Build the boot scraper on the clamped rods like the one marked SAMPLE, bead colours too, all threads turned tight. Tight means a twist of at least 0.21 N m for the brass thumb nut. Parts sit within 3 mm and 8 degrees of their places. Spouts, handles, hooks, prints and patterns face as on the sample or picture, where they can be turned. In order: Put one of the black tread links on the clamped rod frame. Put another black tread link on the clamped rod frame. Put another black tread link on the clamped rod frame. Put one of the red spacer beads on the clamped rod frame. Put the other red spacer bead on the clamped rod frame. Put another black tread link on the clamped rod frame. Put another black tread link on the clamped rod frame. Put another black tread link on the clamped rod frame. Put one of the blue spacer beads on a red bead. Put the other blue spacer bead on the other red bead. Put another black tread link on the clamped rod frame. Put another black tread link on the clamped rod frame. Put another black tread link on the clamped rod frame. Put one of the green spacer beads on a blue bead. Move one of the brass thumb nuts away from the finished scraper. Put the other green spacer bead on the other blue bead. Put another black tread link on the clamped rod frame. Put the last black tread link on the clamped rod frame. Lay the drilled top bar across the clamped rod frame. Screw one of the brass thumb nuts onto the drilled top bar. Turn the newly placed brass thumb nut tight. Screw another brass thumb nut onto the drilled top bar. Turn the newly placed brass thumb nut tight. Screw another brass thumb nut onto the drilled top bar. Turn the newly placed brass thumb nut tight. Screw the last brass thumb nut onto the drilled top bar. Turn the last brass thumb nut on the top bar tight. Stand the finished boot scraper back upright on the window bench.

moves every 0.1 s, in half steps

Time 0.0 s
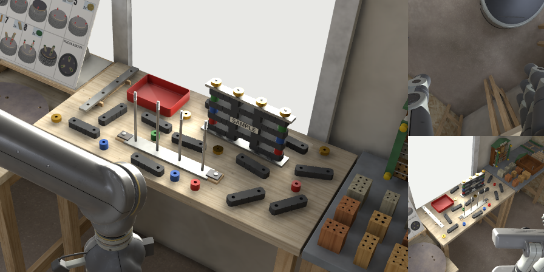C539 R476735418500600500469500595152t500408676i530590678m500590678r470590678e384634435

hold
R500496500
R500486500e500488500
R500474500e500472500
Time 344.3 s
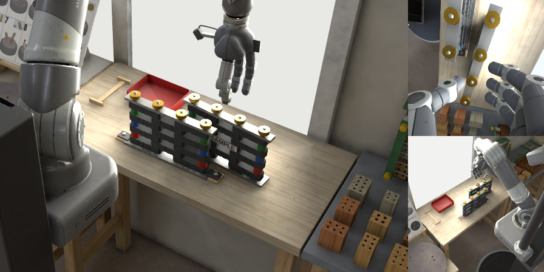C539 R531724570501600491540508591038t500468675i530529677m500529677r470529677e448611541

R505506496501526504500t500499501r500502501
R502506496501522504500
R502508496501518504500
R503510498501514502500
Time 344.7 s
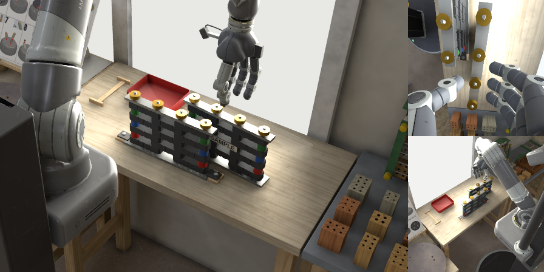C539 R531725570497600492554509584040t500467676i530530678m500530678r470530678e451613543

R502510496501512502500
R500506497501508502500
R502502499501504502500
hold
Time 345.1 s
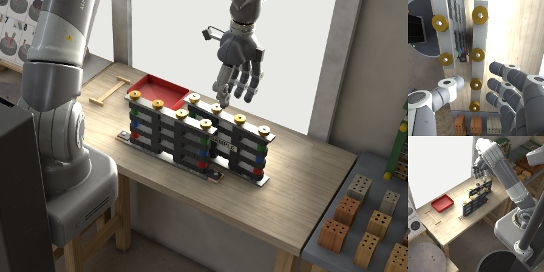C539 R532726569495600493558509581040t500467676i530530678m500530678r470530678e452614543

hold
R500516497
R500534497500498500500
R502548499e512516513
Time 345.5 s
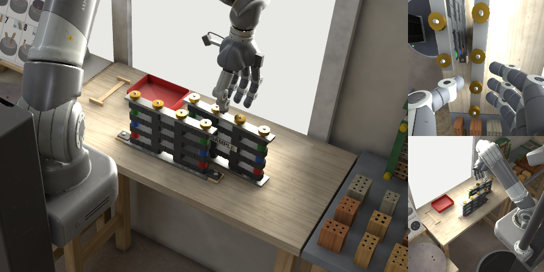C539 R532732569495600493557509581040t500467676i530530678m500530678r470530678e453616545

R502554499
R500554497502500499500
R499550498503500498500
R499540498505500496500
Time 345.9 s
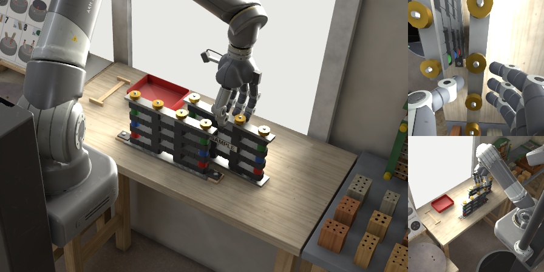C539 R532743569496600494557507582040t500467676i530530678m500530678r470530678e455620549

R500528500506500495500
R500514500
hold
hold
hold
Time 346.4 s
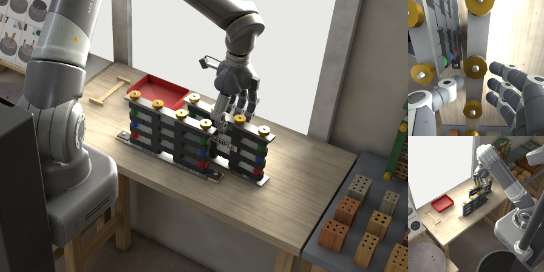C539 R532746569497600496557505582040t500467676i530530678m500530678r470530678e455621549

R499500498502500499500t500504500i500497501m500497501r500495500
R499500498505500496500t500512500i500489501m500489501r500488500
R499500498505500496500t500512500i500489500m500489500r500488500
R498498497503500498500t500512500i500487500m500487500r500488500
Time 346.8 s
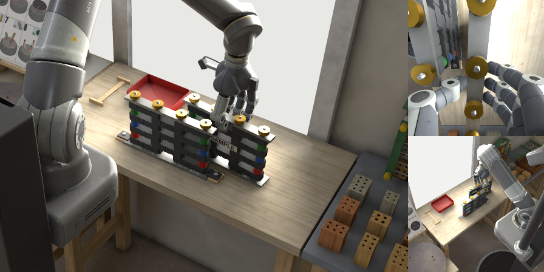C539 R532746569499600499558501582024t500475676i530523679m500522679r470522678e455620548

Rt500505500i500498500m500494500r500499500
Rt500499500i500500499m500494500
Rt500509496i500493497m500497498r500493497
Rt500517493i500487496m500493497r500487496
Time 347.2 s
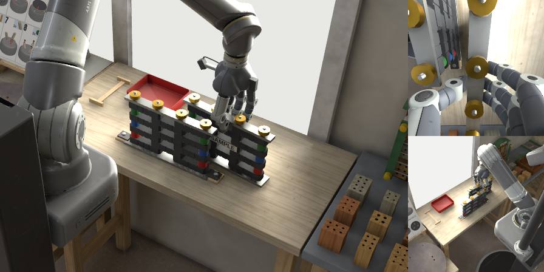C539 R532746569500600500557500582015t500478676i530522679m500516679r470521679e454619548

R500500497500500500500t500524489i500484495m500489495r500483494
hold
hold
Rt500522490
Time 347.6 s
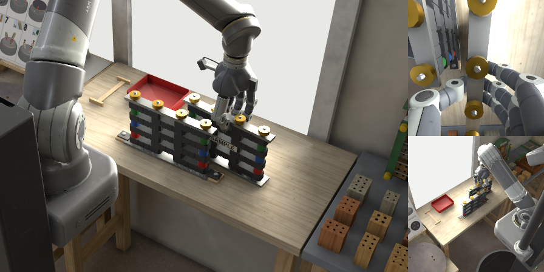C539 R532746569500600500557499582011t500480675i530520678m500515677r470519678e454619548

R499494498500500500500m500492497
R499488498502500499500
R500480500503500498500
R501474502505500496500
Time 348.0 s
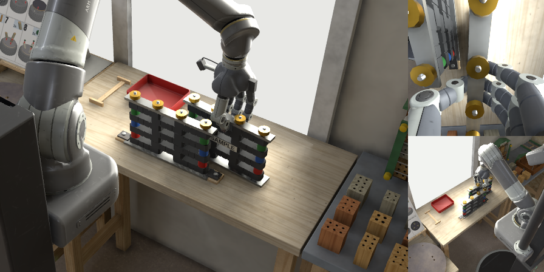C539 R532746569502600503558497582011t500480675i530520679m500514677r470520679e453617546

R502470503505500496500m500491496
R504470505505500496500
R504476505
R500468500502500499500
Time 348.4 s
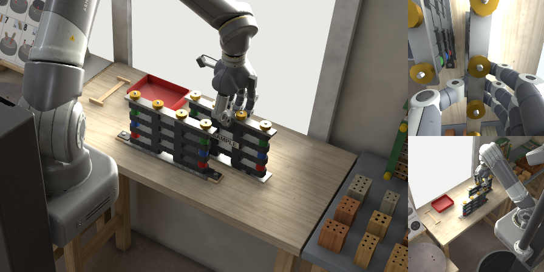C539 R532743570504600506557493582010t500481675i530520679m500515677r470520679e452616545

hold
hold
R504486505
R509486513
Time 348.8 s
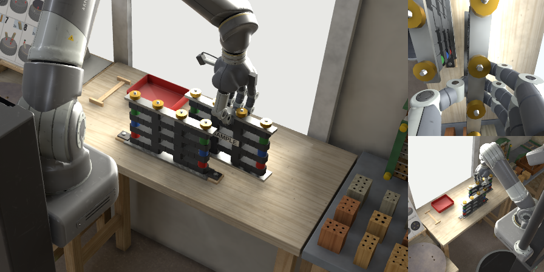C539 R533742570504600506557493582010t500481675i530520679m500515677r470519679e452615544

R511484515
R511484512
R513486515501498502500
R518486524503498500500
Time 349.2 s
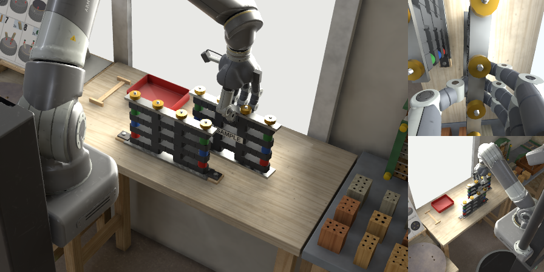C539 R536742574504600506557493582010t500481675i530520679m500515677r470519679e454617546

R520486527
R519486526503500500500
R519484523
R521484525503498500500e524512505
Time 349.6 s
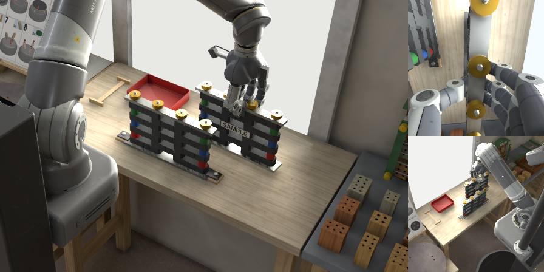C539 R540742580504600507557492582010t500481675i530520679m500515677r470519679e458621549

R519486526e524512505
R519486526503498500500e522514506
R519484526e521514505
R517484523e521512505
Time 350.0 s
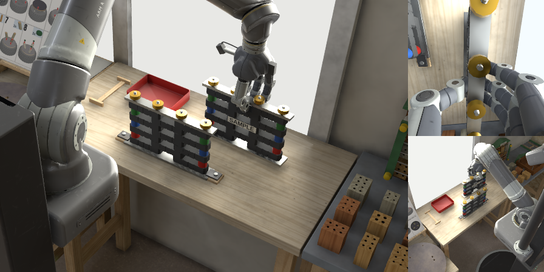C539 R545743587503600508556491583010t500481675i530520679m500515677r470519679e462625551

R511490512e515508504
R501496502e508506504
R498496497e507504502
R496494495e504500499
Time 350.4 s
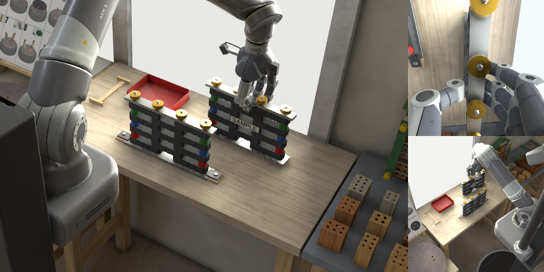C539 R547745589503600509556491583011t500481675i530520679m500515677r470519679e464627552

R498492497e506498498
R498490497e504500499
R496490498e503500500
Re502500499
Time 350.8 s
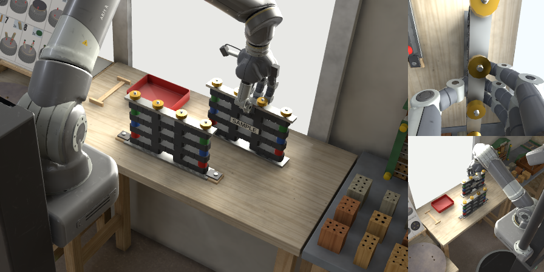C539 R547746588503600509556491583010t500481675i530520679m500515677r470519679e464628552

hold
R497488500500500500500
R496502501t500516493i500489496m500493497r500489496
Rt500506498i500496499m500497499r500496499
R497502502t500499500i500501500m500501500r500501500
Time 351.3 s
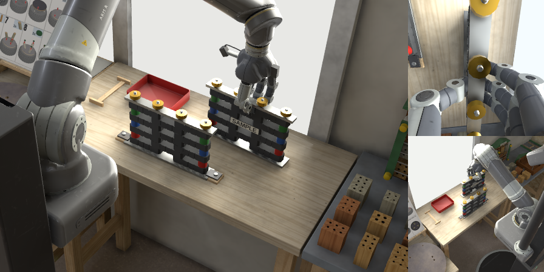C539 R547746588503600509556490583011t500481675i530520679m500515677r470520679e464628552

Rt500498500i500502500m500502500r500502500
Rt500497500i500504500m500504500r500504500
Rt500496500i500505500m500505500r500505500
Rt500488500i500511499m500514500r500511499
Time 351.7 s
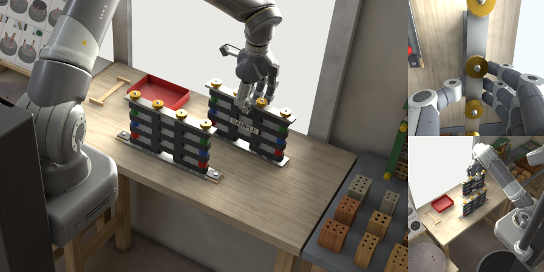C539 R547746588503600509556490583020t500475676i530523679m500519678r470523679e464628552

Rt500478499i500517499m500520500r500517499
Rt500469499i500520500m500526501r500520500
Rt500478500i500519500m500522501r500520500
R498498497t500489500m500514500
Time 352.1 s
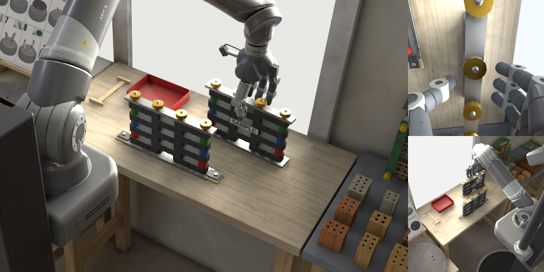C539 R547746589503600509556491583071t500449675i530544679m500544679r470544679e464628553

R499476498
R500448500
R499420498r500501500
R500400497
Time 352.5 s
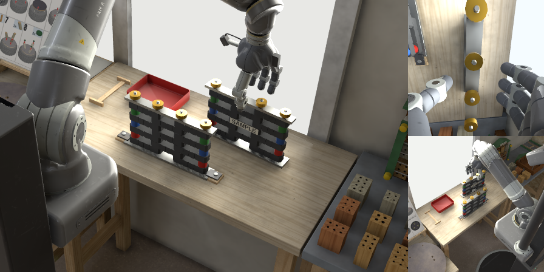C539 R547735589503600509556490583080t500447675i530550678m500550678r470551678e462623549

R497392492e486452461
R496394481
R490408455
R481428430
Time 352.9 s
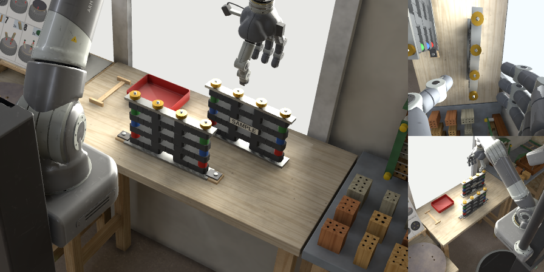C539 R546713584503600509556490583080t500447675i530550678m500551678r470551678e457612540

R475446409
R474462400
R476470403
R478474412
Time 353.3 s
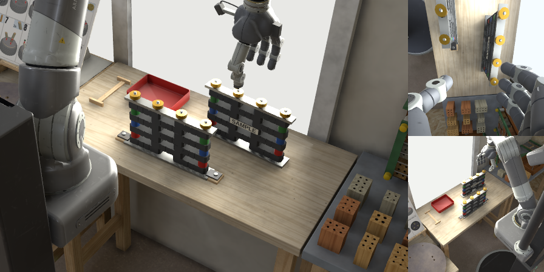C539 R540703563503599510556490582080t500447675i530550678m500551678r470551678e450600525

R482480431e486470441
R488486449
R494494472
hold
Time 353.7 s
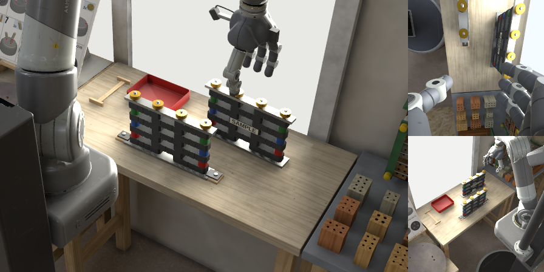C539 R537699551503599510556490583080t500447675i530550678m500550678r470551678e448595514

hold
hold
hold
hold
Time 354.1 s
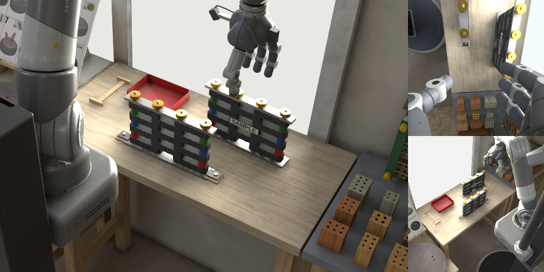C539 R537700551503600509556491583080t500447675i530550678m500550678r470551678e448595515

hold
hold
hold
hold
